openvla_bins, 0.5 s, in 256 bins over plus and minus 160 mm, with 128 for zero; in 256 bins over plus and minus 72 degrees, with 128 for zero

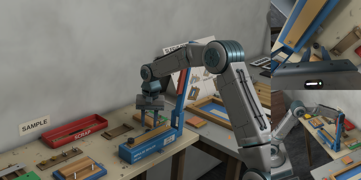R 55 137 1388, -3 91 40, -100 -4 2, 36. Camera 727, 3 -92 -40

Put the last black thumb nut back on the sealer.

128 134 130 128 125 127 85
